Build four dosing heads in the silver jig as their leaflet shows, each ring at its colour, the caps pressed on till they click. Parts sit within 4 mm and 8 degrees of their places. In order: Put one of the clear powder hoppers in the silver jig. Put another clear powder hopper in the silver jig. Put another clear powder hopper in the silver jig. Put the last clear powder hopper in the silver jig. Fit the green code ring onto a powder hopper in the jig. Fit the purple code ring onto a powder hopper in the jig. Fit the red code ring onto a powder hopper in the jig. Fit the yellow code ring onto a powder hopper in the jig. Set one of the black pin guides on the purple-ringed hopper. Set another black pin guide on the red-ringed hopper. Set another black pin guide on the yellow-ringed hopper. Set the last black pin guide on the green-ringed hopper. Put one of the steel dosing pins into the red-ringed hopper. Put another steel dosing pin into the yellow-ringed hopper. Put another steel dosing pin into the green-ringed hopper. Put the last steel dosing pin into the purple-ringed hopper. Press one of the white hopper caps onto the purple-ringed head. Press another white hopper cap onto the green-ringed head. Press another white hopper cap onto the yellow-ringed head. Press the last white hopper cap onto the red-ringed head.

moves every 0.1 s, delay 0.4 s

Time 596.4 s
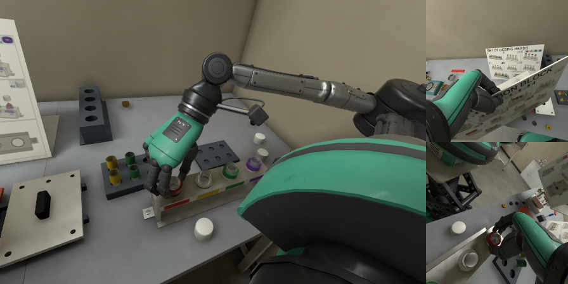C540 R492577304500600500442500418030t515524624i524569625m507569625r490543556l478542551e586527320 L394486251529594520583486445000t515463624i521451625m504451623r487453621l472451609e405500172 E448532

R500500500
hold
hold
hold
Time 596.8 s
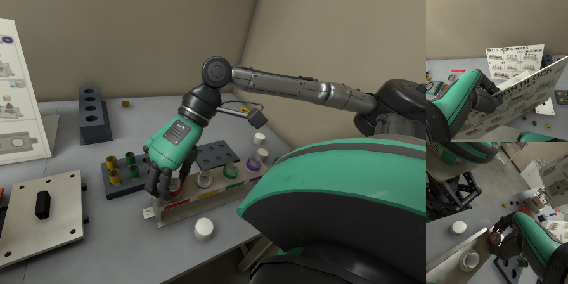C540 R492578304500600500442500418030t515524624i524569625m507569625r490543556l478542551e586527320 L394486251529594520583486445000t515463624i521452625m503451623r487453621l472451609e405500172 E448532

Rt500511497
hold
hold
Rt500505499i500497499m500498499
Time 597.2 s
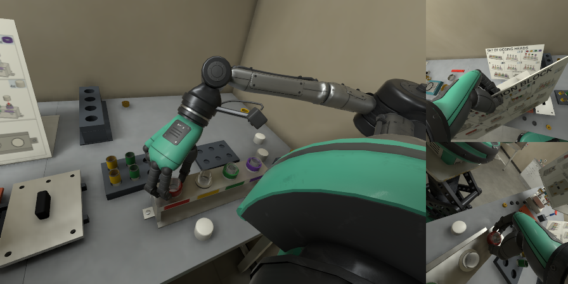C540 R492578304500600500442500418030t515524624i524569625m507569625r490543556l478542551e586527320 L394486251529594520583486445000t515463624i521452625m503451623r487453621l472451609e405500172 E448532

Rt500500501i500501500m500501500
Rt500499500
Rt500499500i500502500m500502500
Rt500498500i500502500m500502500
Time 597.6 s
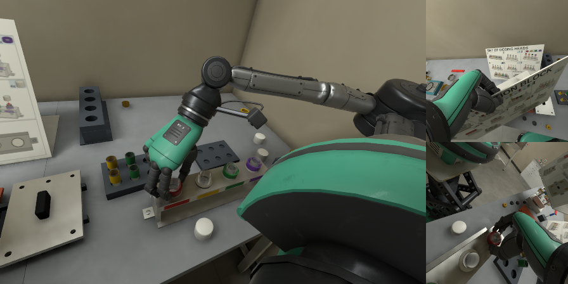C540 R492578304500600500442500418030t515524624i524569625m507569625r490543556l478542551e586527320 L394486251529594520583486445000t515463624i521452625m503451623r487454621l472451609e405500172 E448532

Rt500497500i500503500m500503500
Rt500494500i500506500m500506500r500500503l500499501
Rr500497506l501498505
Rt500497500r500499504l500498504
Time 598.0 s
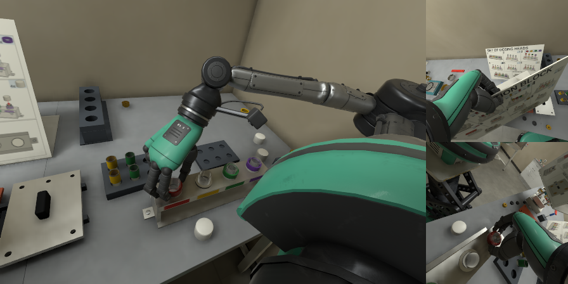C540 R492578304500600500442500418034t515522624i524571625m507571625r490543556l478542551e586527320 L394486251529594520583486445000t515463624i521452625m503451623r487454621l472451609e405500172 E448532

Rr500498505l501498506
Rr500499505
R501499500r500498503l501500504
R501496500r500500502l500500502
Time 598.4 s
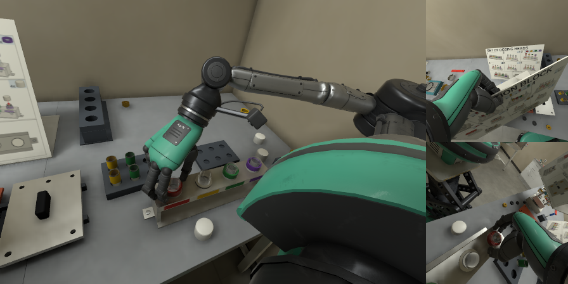C540 R492578304500600500442500418045t515517624i524577625m507577625r490541560l478540554e586527320 L394486251529594520583486445000t515463624i521452625m503451623r487454621l472451609e405500172 E448532

R500492500
R500486500
R501480499
R502475502500502500500t500499500i499501500m500501500
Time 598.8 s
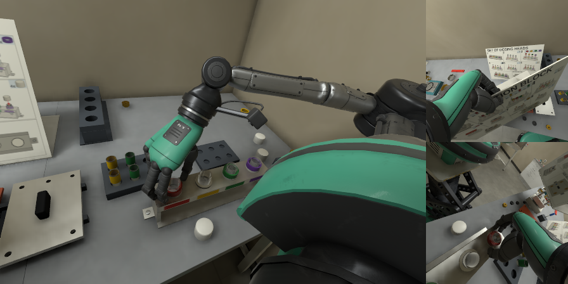C540 R492578304500600500442500418046t515516624i524577625m507577625r490540565l479539559e586527320 L394486251529594520583486445000t515463624i521452625m503451623r487454621l472451609e405500172 E448532

R504473507501506500500
R509474518501511500500m500501500
R516478530501516500500t500499500
R520485539502519501500
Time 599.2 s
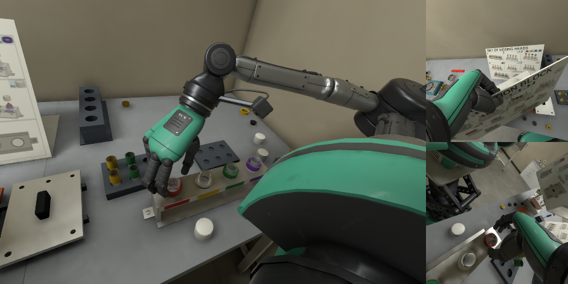C540 R492572304500600500442500418046t515516624i524577625m507577625r490540566l479539560e586527320 L394486251529594520583486445000t515463624i521452625m503451623r487454621l472451609e405500172 E448532

R522491543502520501500
R523497544502520500500
R523500545502520500500
R523503546503519500500
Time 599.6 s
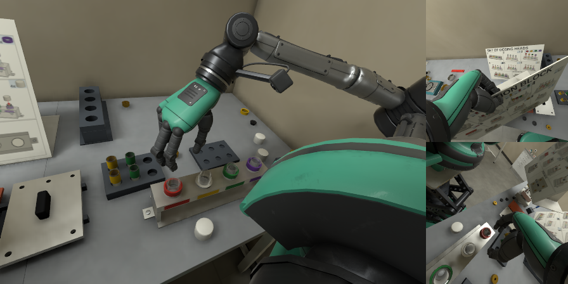C540 R497562313500600502429501430048t515515624i523578625m507578625r490540566l479539560e590523315 L394486251529594520583486445000t515463624i521452625m503451623r487454621l472451609e405500172 E448532

R523504545503519500500
R522506545502520500500
R522506545502520500500
R522506545502520499500
